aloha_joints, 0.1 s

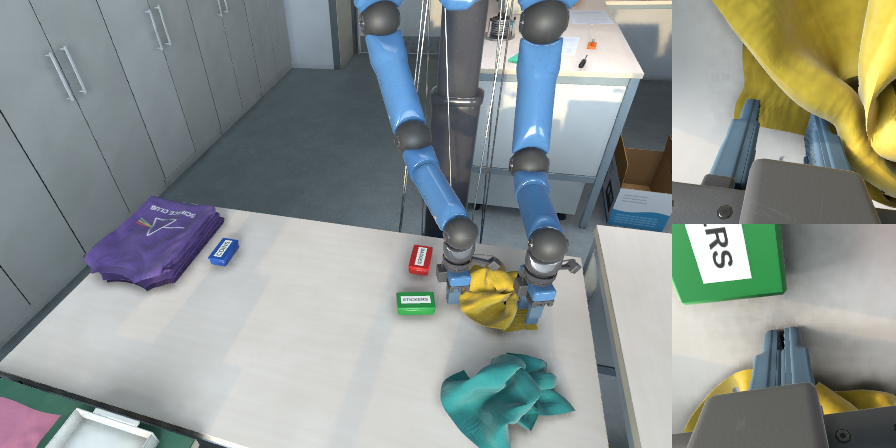R joints -33 43 37 0 -80 102, 568 100 812, 0 0 -100, -93 -36 0, 3. L joints 8 24 72 0 -96 -76, 576 282 823, 0 0 -100, -93 -38 0, 37. Torso joints 700. Base. Camera 1377 136 1713, -72 -30 -63, -33 94 -8
[0.135, 0.423, 1.256, 0.002, -1.682, -1.320, 0.40, -0.574, 0.754, 0.645, 0.000, -1.400, 1.780, 0.04, 0.700, 0.000, 0.000, 0.000]

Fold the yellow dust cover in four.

[0.133, 0.420, 1.267, 0.002, -1.690, -1.319, 0.51, -0.574, 0.763, 0.616, 0.000, -1.380, 1.780, 0.06, 0.700, 0.000, 0.000, 0.000]
